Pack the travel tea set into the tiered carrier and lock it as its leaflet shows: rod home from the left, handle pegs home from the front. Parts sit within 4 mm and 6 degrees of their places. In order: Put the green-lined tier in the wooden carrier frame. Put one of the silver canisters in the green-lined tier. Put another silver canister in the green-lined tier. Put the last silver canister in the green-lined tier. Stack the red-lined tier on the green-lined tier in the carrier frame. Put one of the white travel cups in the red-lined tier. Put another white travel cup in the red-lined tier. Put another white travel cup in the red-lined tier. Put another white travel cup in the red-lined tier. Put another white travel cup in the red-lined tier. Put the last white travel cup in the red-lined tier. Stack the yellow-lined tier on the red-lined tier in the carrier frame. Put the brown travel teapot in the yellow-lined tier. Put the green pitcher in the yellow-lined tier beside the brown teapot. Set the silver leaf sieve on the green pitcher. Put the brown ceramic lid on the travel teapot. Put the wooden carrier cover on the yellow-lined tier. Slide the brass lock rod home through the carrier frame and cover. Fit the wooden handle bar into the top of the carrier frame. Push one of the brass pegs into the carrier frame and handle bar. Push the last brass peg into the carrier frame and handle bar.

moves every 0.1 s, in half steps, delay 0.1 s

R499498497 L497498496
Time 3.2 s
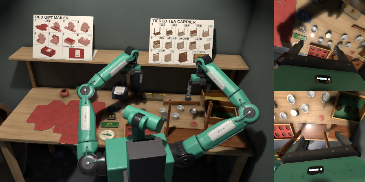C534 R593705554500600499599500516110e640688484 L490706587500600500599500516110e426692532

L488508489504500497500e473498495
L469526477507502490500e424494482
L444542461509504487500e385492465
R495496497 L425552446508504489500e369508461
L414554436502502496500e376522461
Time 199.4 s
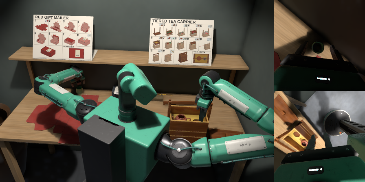C534 R578687472500600499448499415030e639657407 L380755660486584553590489542080e359686544

L505512496493500501500
L508528493486500501500
L510534494486500501500
L506534494486498501500
L504532493486498501500
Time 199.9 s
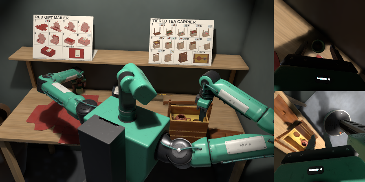C534 R578687472500600499448499415030e639657407 L381763659484589542590495544080e364686549

L502528496486500501500
L499526497487500500500
L502522496488500501500
L502512496
hold
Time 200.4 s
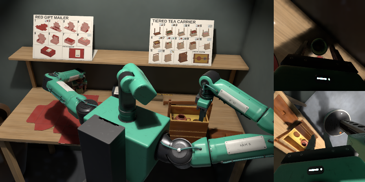C534 R578687472500600499448499415030e639657407 L381769659484593534590500544080e369687555

hold
L499496497500500500466
L499496497
hold
hold
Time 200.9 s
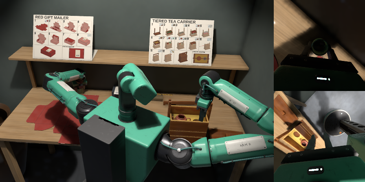C534 R578687472500600499448499415030e639657407 L381769659484593534590500544052e369687555

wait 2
L501496498500500500490
L502492496
L504470488500502500500
L511448472500506500500
L530454436500512500500
L548474401500518500500
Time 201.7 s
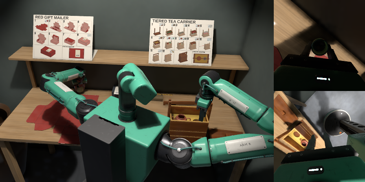C534 R578687472500600499448499415030e639657407 L386761650486593535593500538052e363686548

L560490384500522500500
L565492387498524499500
L577490394498524499500
L590486405498526499500e480512465
L602484421498526499500e497506489
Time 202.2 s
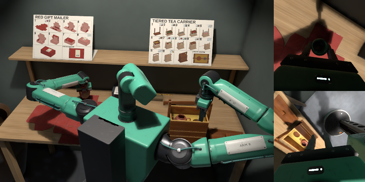C534 R578687472500600499448499415030e639657407 L406759622494593537599500516052e351690532

L615480434500524500500e510498515
L622478445500524500500
L622478454498524499500
L623476457498524499500
L623476457500524500500e549476560
